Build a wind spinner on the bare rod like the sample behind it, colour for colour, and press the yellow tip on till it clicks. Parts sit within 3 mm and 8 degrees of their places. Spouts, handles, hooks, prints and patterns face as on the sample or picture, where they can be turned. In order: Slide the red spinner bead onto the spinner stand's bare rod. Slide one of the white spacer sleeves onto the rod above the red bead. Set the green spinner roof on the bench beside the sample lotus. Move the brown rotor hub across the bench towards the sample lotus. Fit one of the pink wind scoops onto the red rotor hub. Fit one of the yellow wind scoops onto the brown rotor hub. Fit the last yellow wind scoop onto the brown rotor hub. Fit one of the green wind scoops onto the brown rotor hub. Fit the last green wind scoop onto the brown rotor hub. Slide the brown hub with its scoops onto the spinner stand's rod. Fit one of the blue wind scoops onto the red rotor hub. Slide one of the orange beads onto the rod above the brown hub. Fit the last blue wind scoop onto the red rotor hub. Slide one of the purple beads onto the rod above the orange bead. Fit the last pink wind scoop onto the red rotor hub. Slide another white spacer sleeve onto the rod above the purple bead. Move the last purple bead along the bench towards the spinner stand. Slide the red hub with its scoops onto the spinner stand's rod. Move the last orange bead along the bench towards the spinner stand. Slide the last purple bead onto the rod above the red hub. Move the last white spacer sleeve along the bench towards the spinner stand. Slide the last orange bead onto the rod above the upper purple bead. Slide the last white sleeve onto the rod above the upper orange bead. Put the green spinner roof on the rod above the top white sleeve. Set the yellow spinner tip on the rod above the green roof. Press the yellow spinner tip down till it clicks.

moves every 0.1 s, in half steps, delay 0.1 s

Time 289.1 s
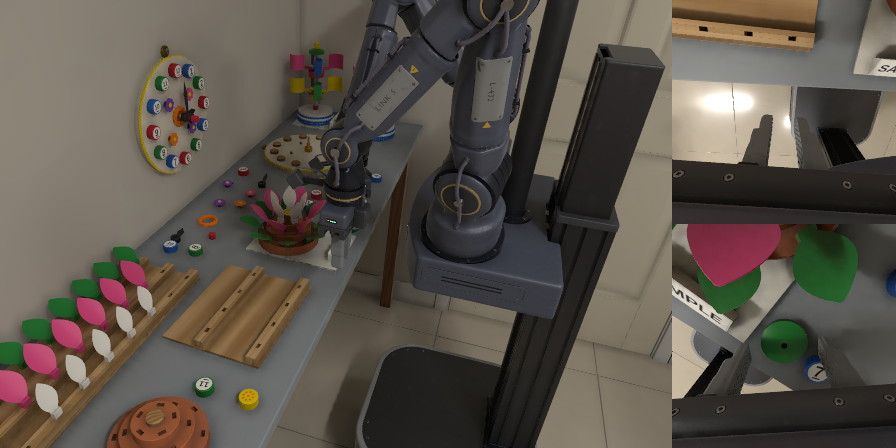C532 R513665519500600500457500590068e532541558 L507641446500600500533500594023e550520428

R502520501
R502516501
hold
R502506501502500501460
R502506501502500501460
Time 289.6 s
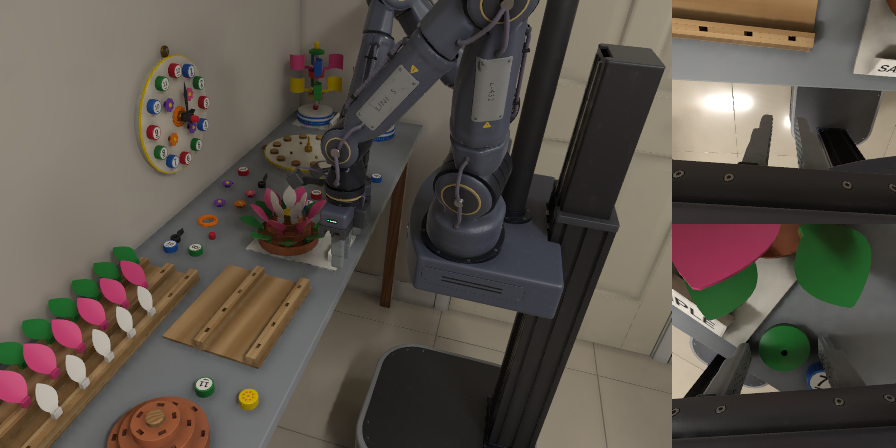C532 R513668519500600499457501590068e531542556 L507641446500600500533500594023e550520428

R502506501503500500460
R502506504503502500460
R500506506503502500460
R500506506504502501490
R502506504503500503490
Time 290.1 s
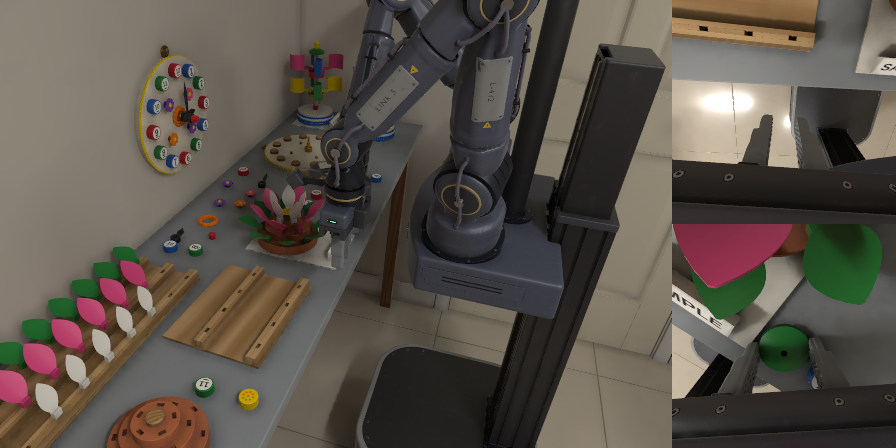C532 R513668518500600499457501590050e531542556 L507641446500600500533500594023e550520428

R502506504502500501490
hold
hold
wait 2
R502494504
R500480506
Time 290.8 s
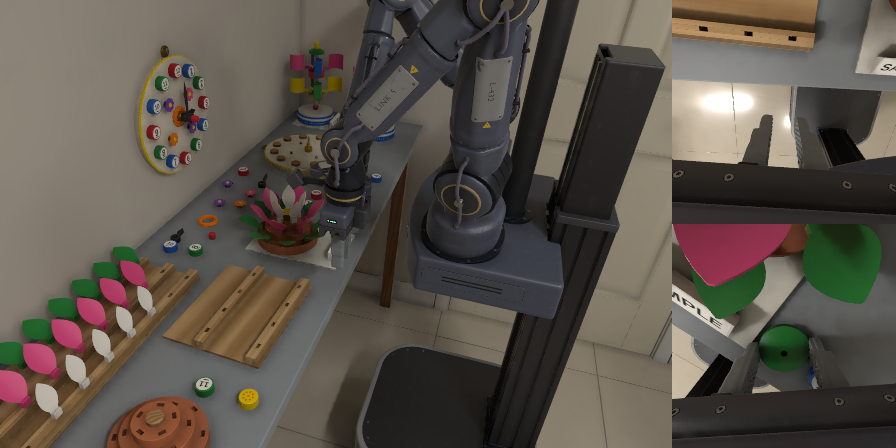C532 R513668519500600499457501590050e531542556 L507641446500600500533500594023e550520428

R503454505
R507434514
R509426539
R513428566e566464577
R516442584e572470579
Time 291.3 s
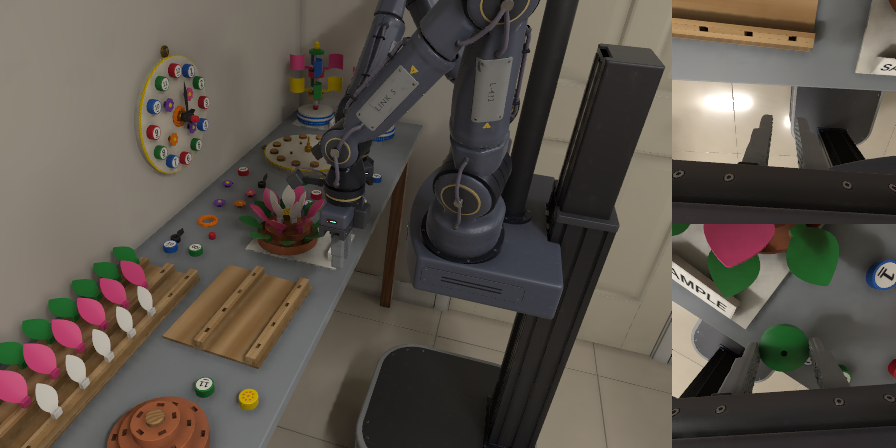C532 R514653525499600500457500590050e544533569 L507641446500600500533500594023e550520428

R517454595
R518458596
R520458598
R518460599
R518460596
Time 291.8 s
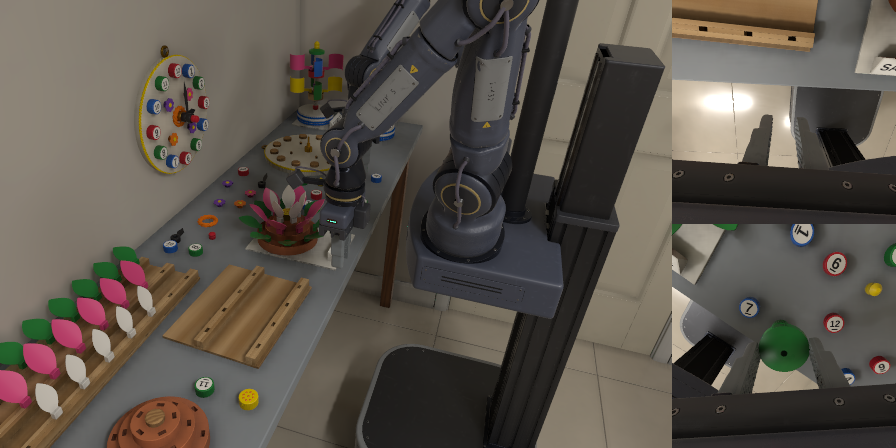C532 R519640551499600499457500590050e568526584 L507641446500600500533500594023e550520428

R517460595
R518460596
R520458598
R518458596
R518458596
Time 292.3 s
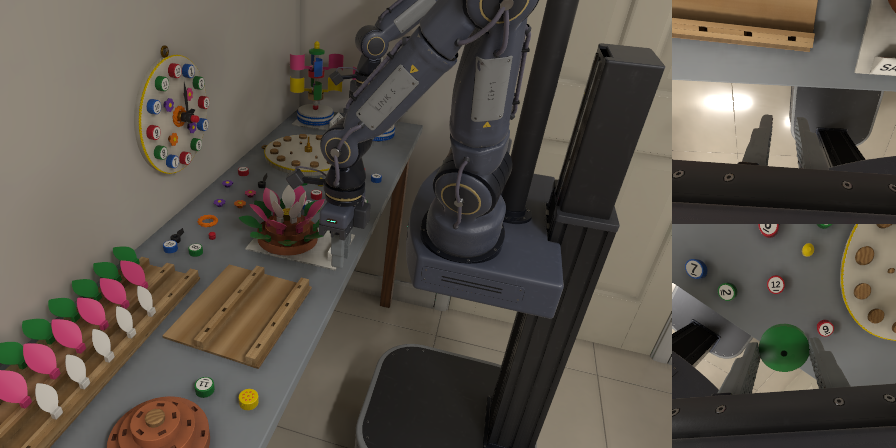C532 R523629577499600499457501590050e587523585 L507641446500600500533500594023e550520428

R517460595
R517460595
R518458596
R518460596500500500500
R518458599
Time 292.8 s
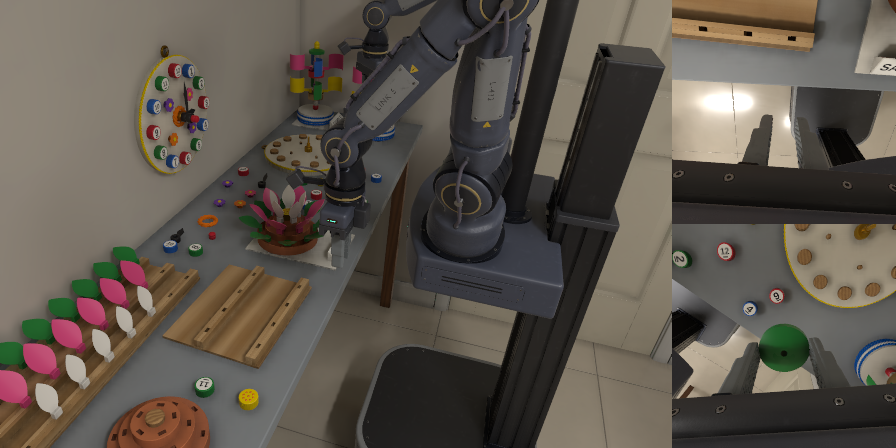C532 R528618604500600499457501590050e594522584 L507641446500600500533500594023e550520428

R518460596
R518460594
R518458596
R518460594
R518460596
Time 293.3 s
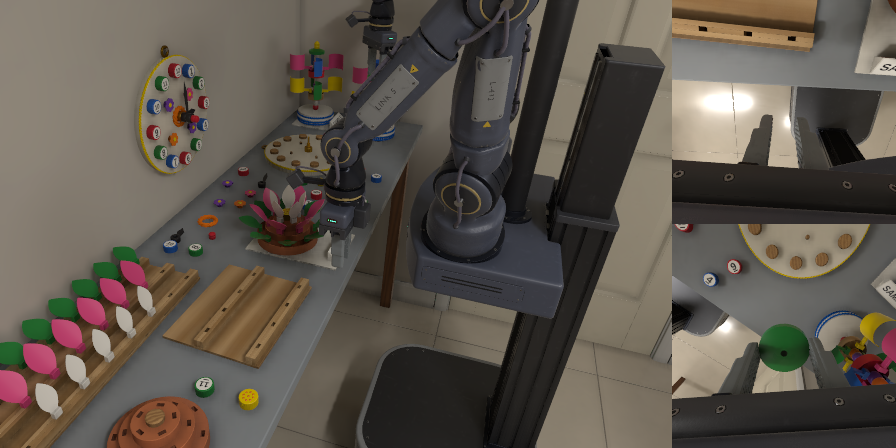C532 R532606631500600499457501590050e592524588 L507641446500600500533500594023e550520428

R517460595
R518458596
R518458594
R517464582
R515474570
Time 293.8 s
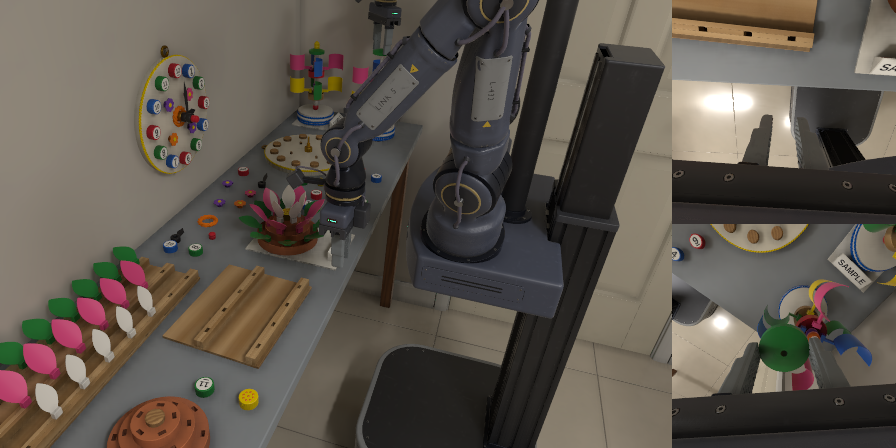C532 R537596657500600498457501590050e585530598 L507641446500600500533500594023e550520428

R510492545
R505508519
R502508504
hold
hold
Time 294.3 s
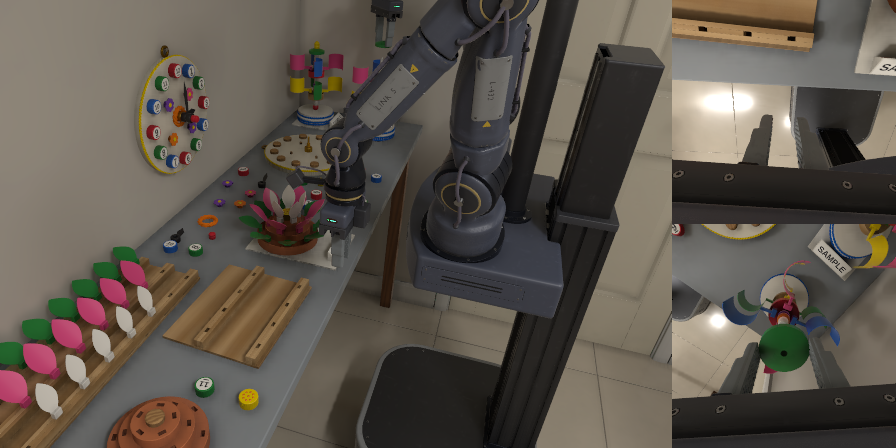C532 R538595666500600499457501590050e582533601 L507641446500600500533500594023e550520428

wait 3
R501498496
hold
R503498497
hold
hold
R501506498
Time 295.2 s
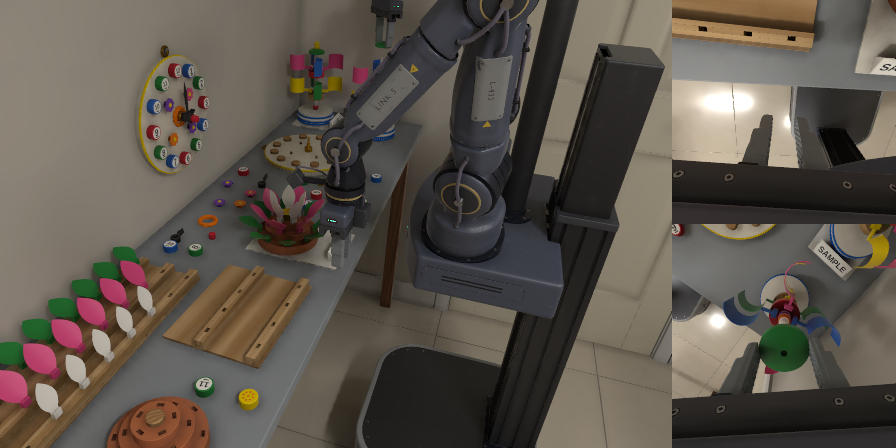C532 R538595665500600499457501590050e583533601 L507641446500600500533500594023e550520428

R501516498
R501526498
R501530498
R503526497
R503520497
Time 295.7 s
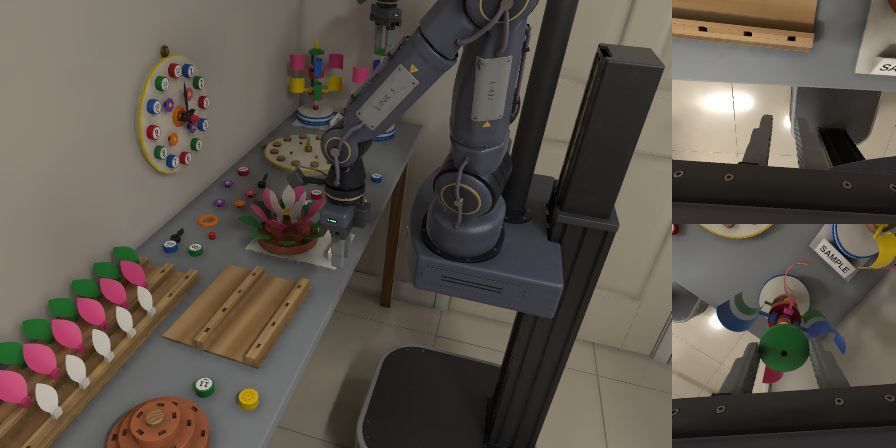C532 R538602665500600499457501590050e582533602 L507641446500600500533500594023e550520428

R501516498500500500500
R501516498
R501518498
R504518498
R504516498
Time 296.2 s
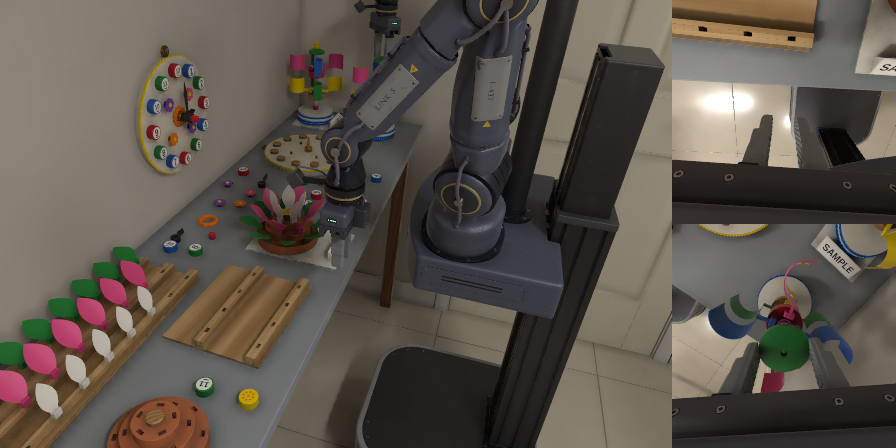C532 R538608665500600499457501590050e582534603 L507641446500600500533500594023e550520428

R503514500
hold
hold
hold
R501498498500500500510
R501498498500500500507
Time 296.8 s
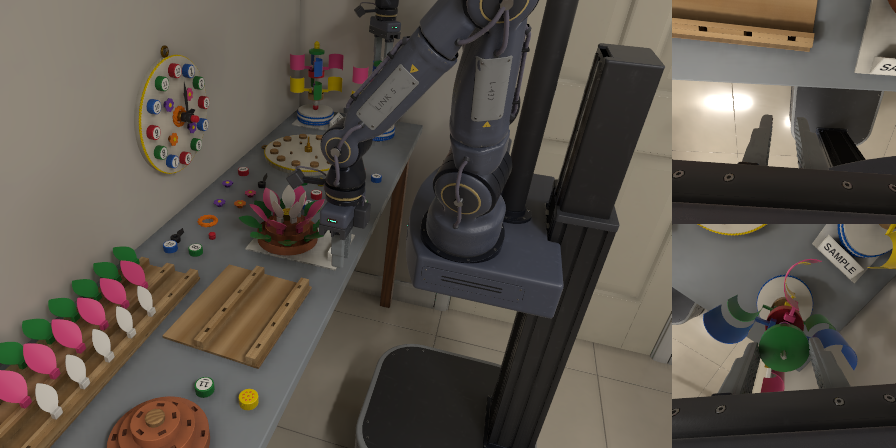C532 R538610665500600498457501590050e582534603 L507641446500600500533500594023e550520428

hold
hold
hold
hold
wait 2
R503486497
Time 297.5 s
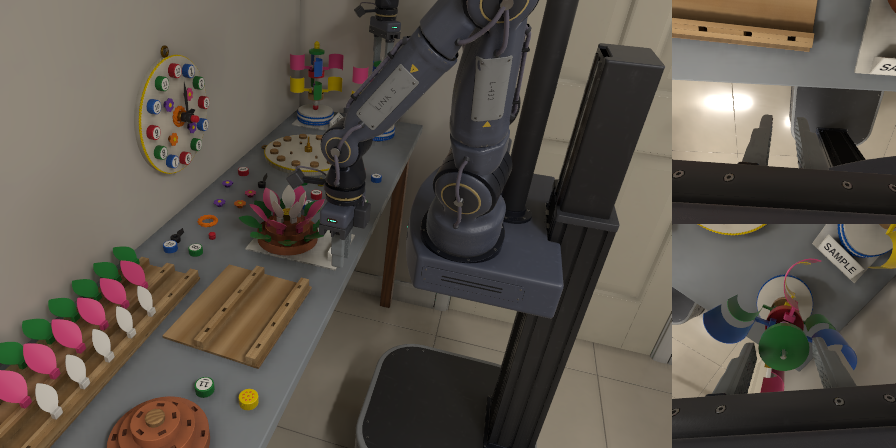C532 R538610665500600498457501590057e582534603 L507641446500600500533500594023e550520428

R503472497
R501446496
R498426493500502500500
R489416473500506500500
R480418449500512500477
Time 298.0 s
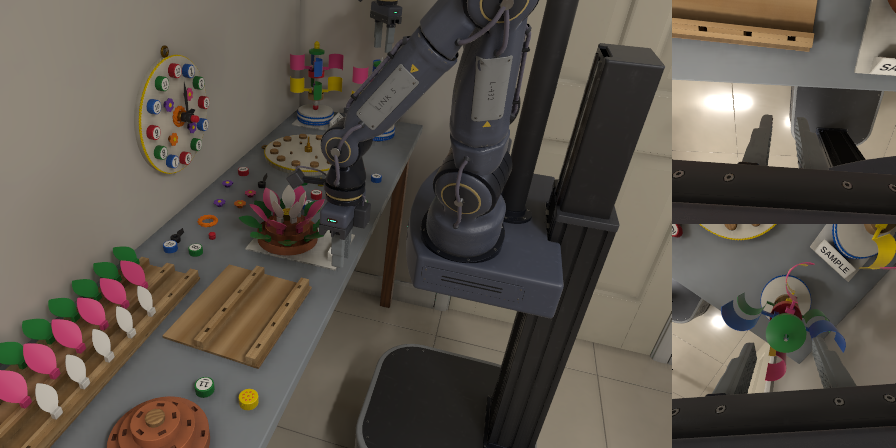C532 R537595663500600498459501591057e583532600 L507641446500600500533500594023e550520428

R469440425500518500500
R461470407500522500500
R456488400500524500500
R456494400500524500500
R456498397500524500500
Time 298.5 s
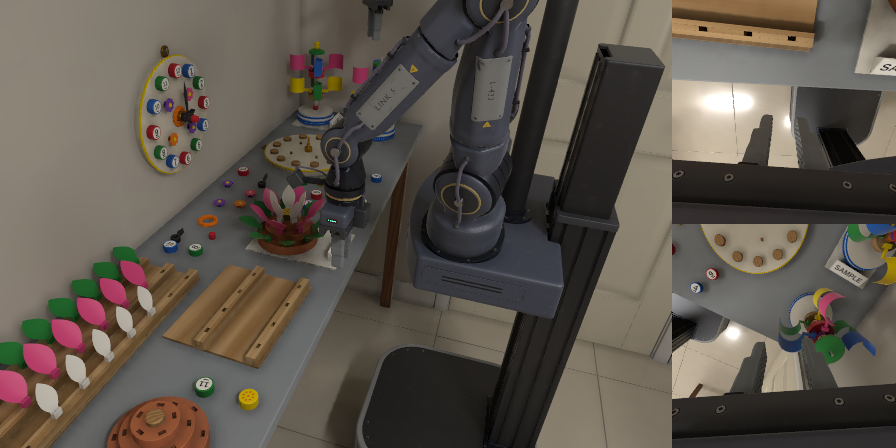C532 R526586639500600499478501598034e587525589 L507641446500600500533500594023e550520428

R457500399500524500500
R456498400499524502500
R456498400499524502500
R457498401500524500500
R457500401498524499500
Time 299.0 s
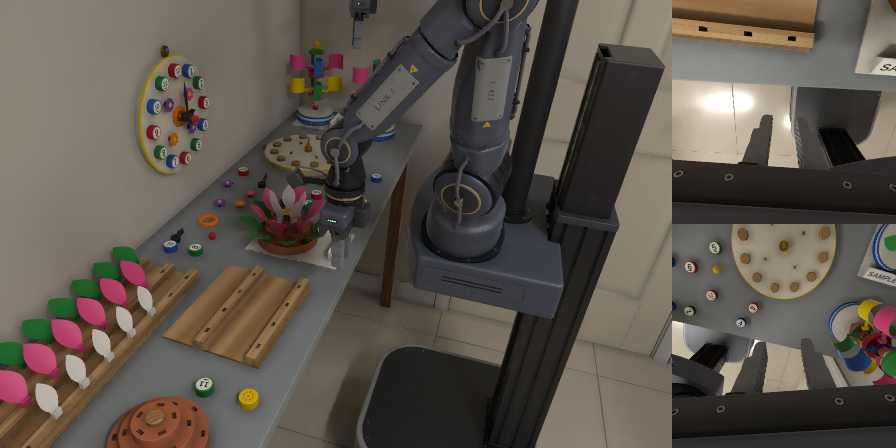C532 R513586611499600500501500600034e587522585 L507641446500600500533500594023e550520428

R456502397498524499500
R456504400499524502500e476504501
R457516401499524502500
R461532407500524500500
R465552418500520500500
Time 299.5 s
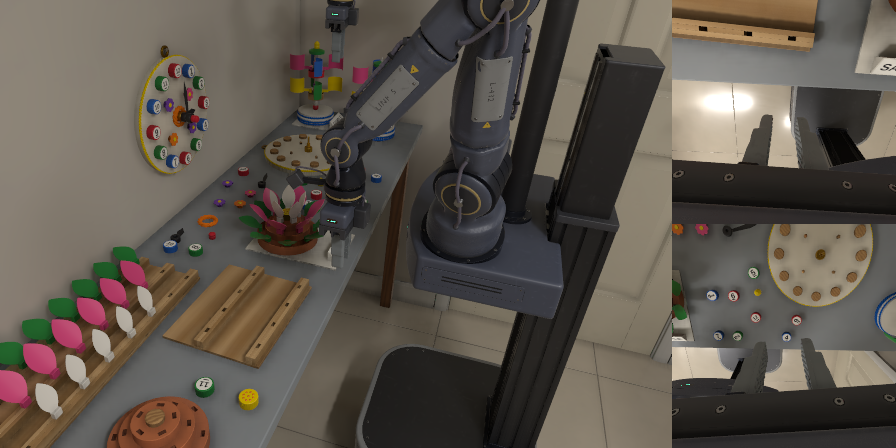C532 R501590584500600500524500597034e579523584 L507641446500600500533500594023e550520428

R471572429499516502500
R480588452499512502500
R489602470500508500500
R494606485
R500604494
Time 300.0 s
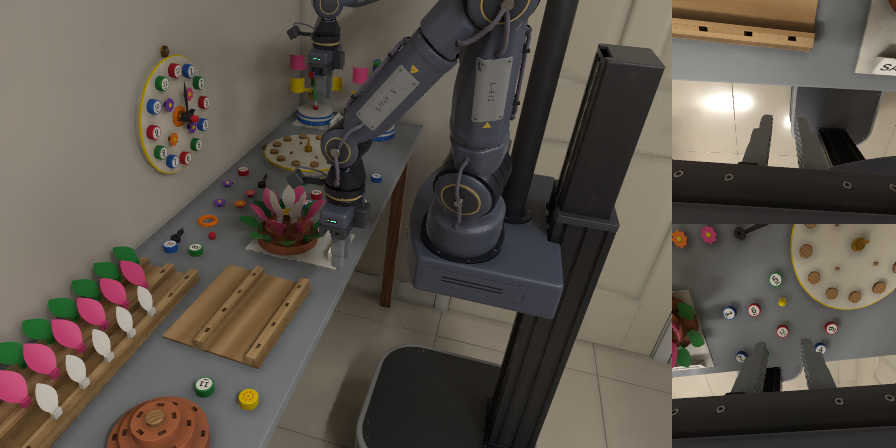C532 R495615572500600500533499594034e567527584 L507641446500600500533500594023e550520428

R503608500499500502500
R502608501
R503608500
R503608500e442540514
R503596500e444540513
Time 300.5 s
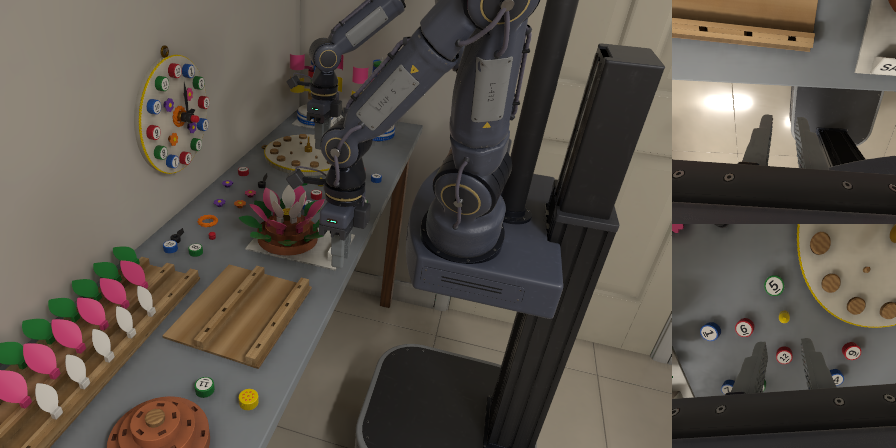C532 R495646572500600500533500594034e552535587 L507641446500600500533500594023e550520428

R502582501e452538507
R502556501
R501532498
R501514498
hold
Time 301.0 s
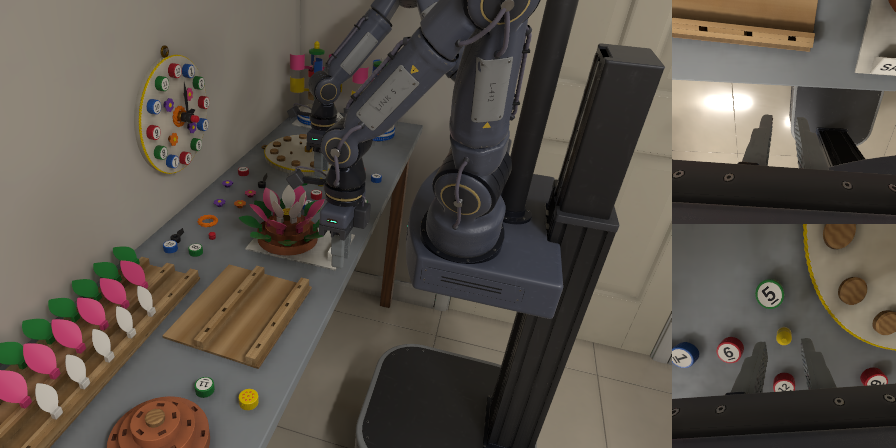C532 R495660572500600500533500594034e544541588 L507641446500600500533500594023e551520428

hold
hold
hold
R502498501
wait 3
R502508501
R502520501
R500528500
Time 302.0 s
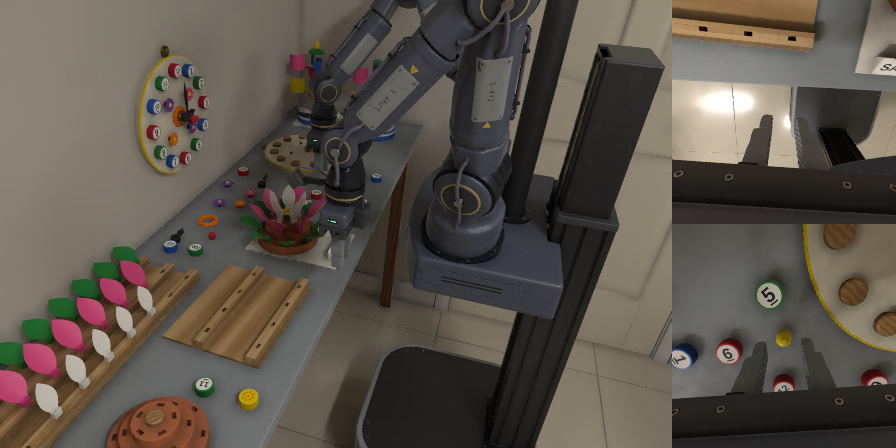C532 R495661572500600500533500594034e543543588 L507641446500600500533500594023e550520428

R500530500
R500524500
R503518500
R503510500
hold
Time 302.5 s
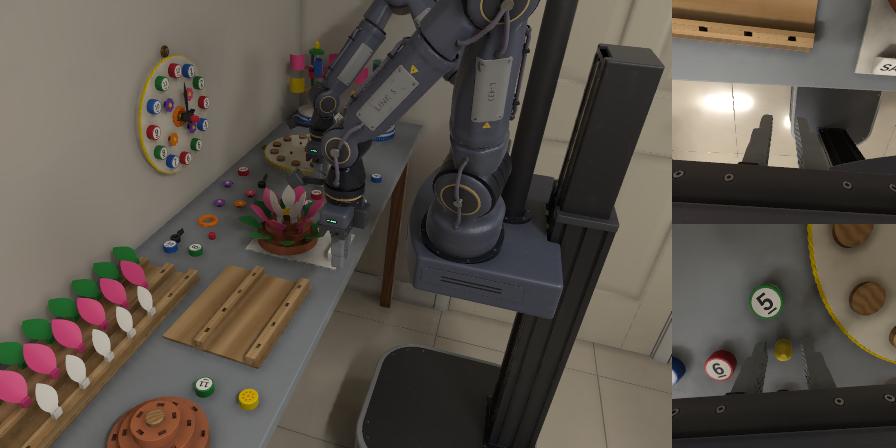C532 R495668572500600500533500594034e539546588 L507641446500600500533500594023e550520428

hold
R502498501500500500466
hold
hold
R501498498
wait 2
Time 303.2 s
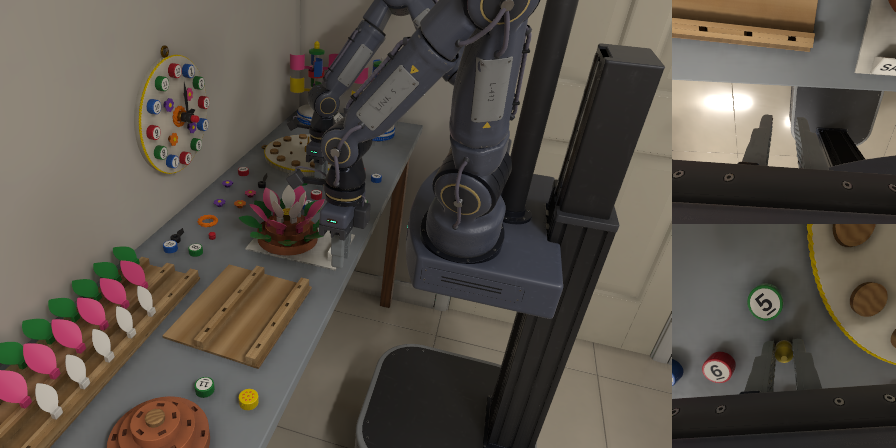C532 R495668572500600500533500594017e539546588 L507641446500600500533500594023e550520428

hold
hold
R503488500
R502474501
R503450505
R508430512
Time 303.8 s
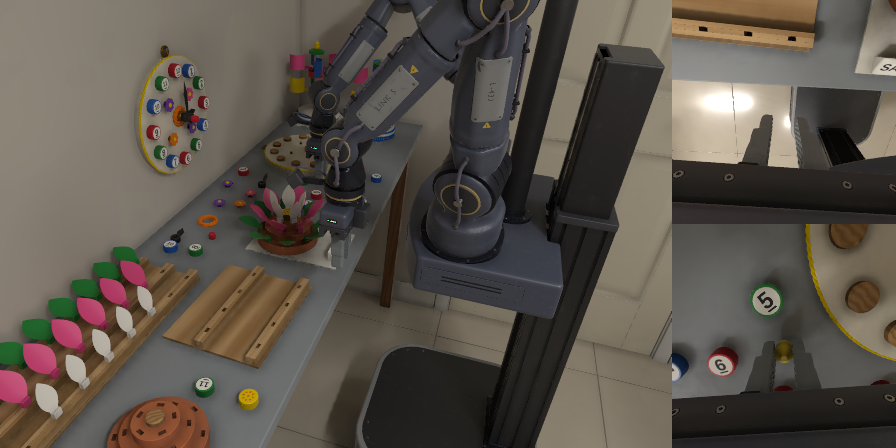C532 R495662573500600500533500594017e543543588 L507641446500600500533500594023e550520428

R519422534
R528424557
R536432575
R540442583
R542444587
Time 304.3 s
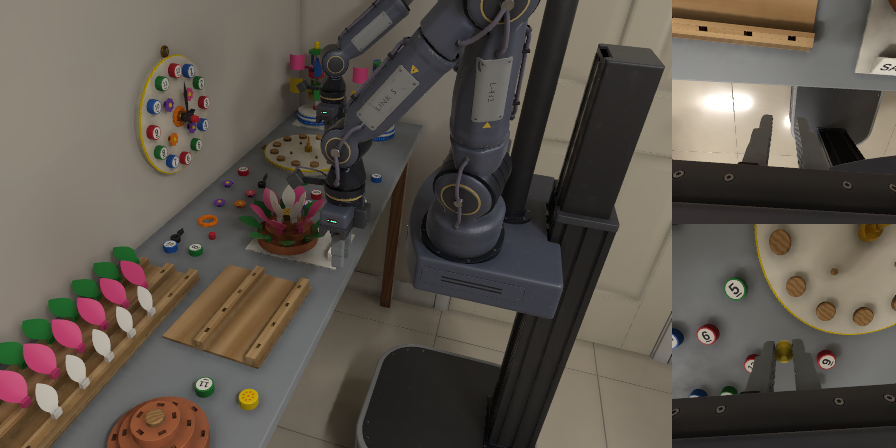C532 R503643589500600500533500594017e563533592 L507641446500600500533500594023e550520428

R541446584
R543448586
R542446587
R542446587
R542446587
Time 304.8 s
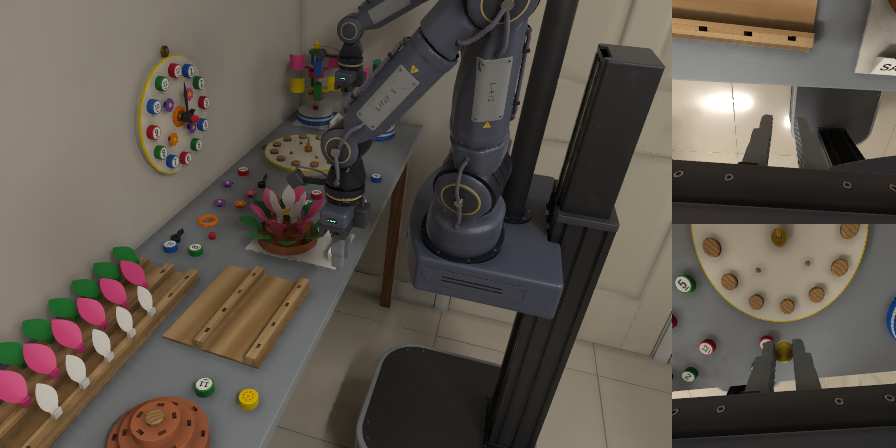C532 R514628613500600499533501594017e578528593 L507641446500600500533500594023e550520428

R541446584
R540446586
R540446586
R542446587
R543446586
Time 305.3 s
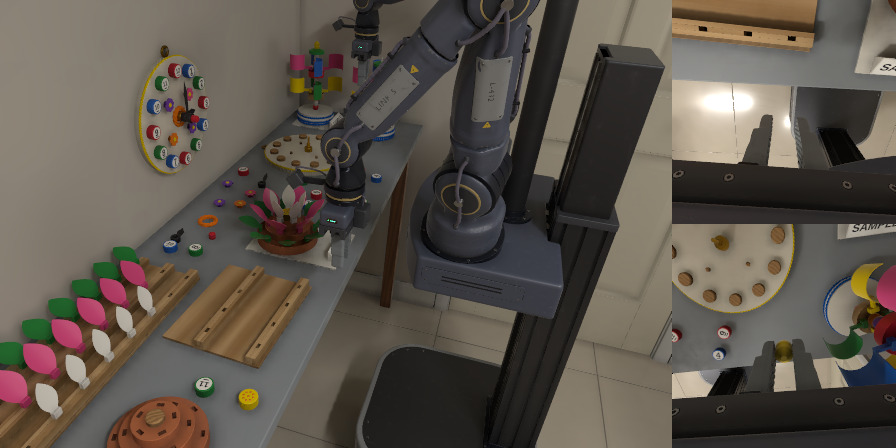C532 R525613637500600499533501594017e584527594 L507641446500600500533500594023e550520428

R543446586
R541446584
R540448583e501516527
R538452576
R532464561
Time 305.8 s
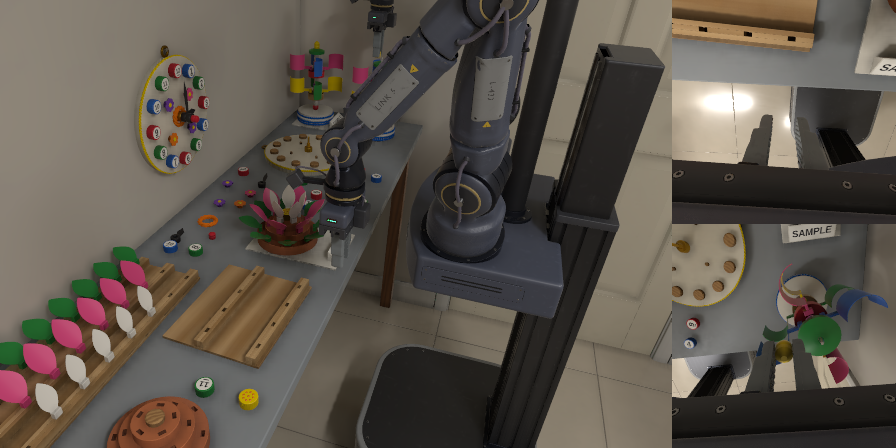C532 R535599660500600499533501594017e584531599 L507641446500600500533500594023e550520428

R521484541
R512504520
R506508505
hold
hold
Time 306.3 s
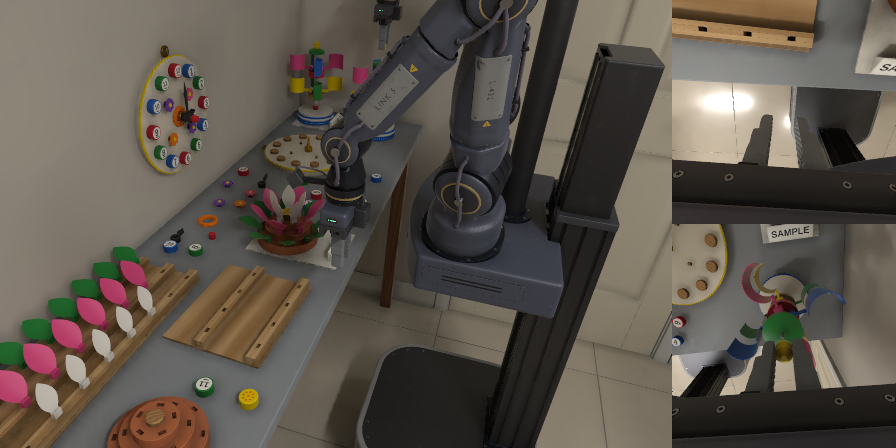C532 R538598666500600500533500594017e584533602 L507641446500600500533500594023e550520428

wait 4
R501500496
hold
hold
hold
R503506500
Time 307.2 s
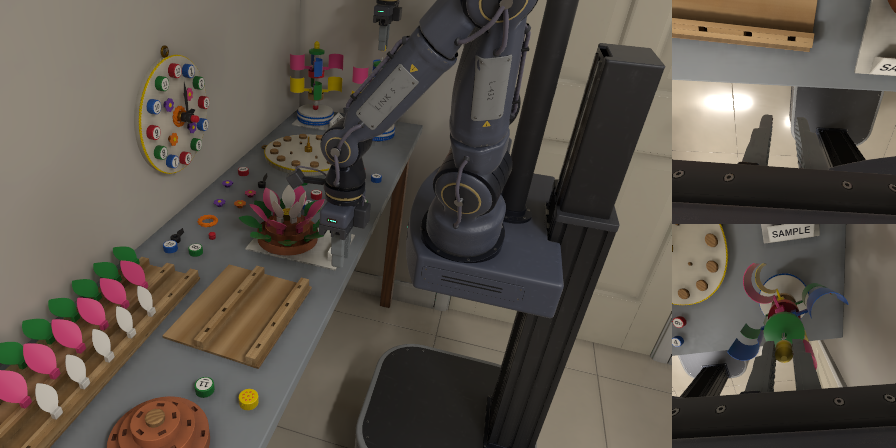C532 R538599666500600500533500594017e584533602 L507641446500600500533500594023e550520428

R503514500
R503518497
R503518497
R501518498502500501500
R501516498
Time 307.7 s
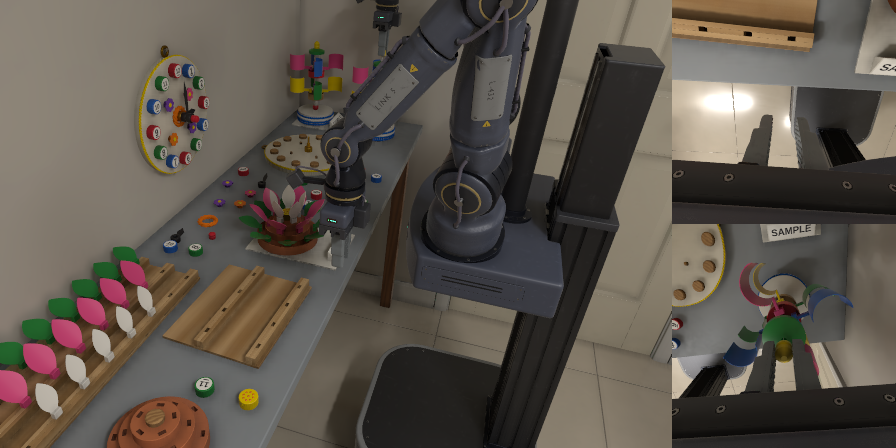C532 R538604666500600500533500594017e584534603 L507641446500600500533500594023e550520428

R503512497
R503510497
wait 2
R503500500500500500510
R503500500500500500508
hold
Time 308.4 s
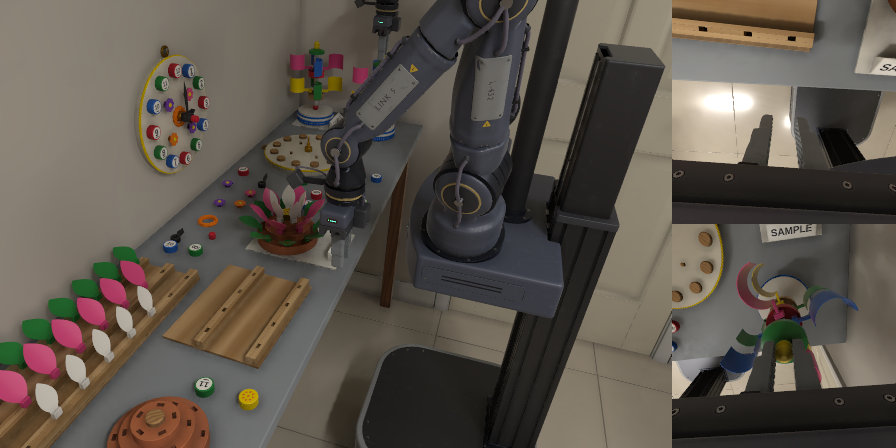C532 R538606665499600500533500594017e584534603 L507641446500600500533500594023e550520428

hold
hold
hold
R503496497
R503484497
R501472498
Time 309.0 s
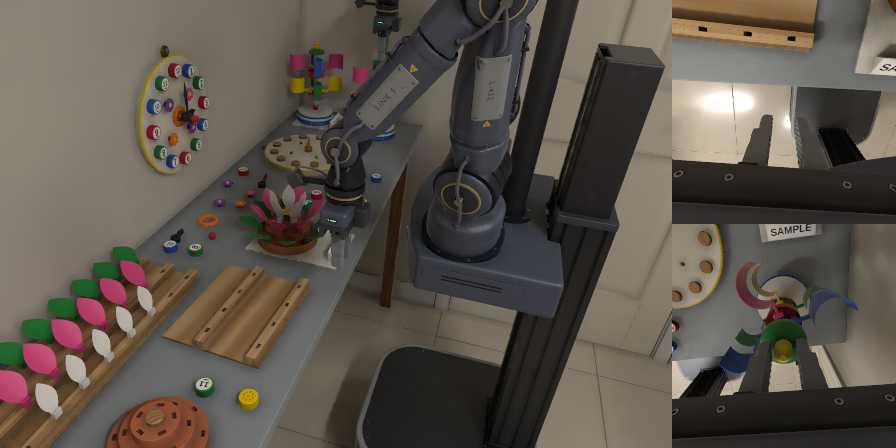C532 R538605666499600500533500594025e584533602 L507641446500600500533500594023e550520428

R501468498
R501470498
R503480497
hold
hold
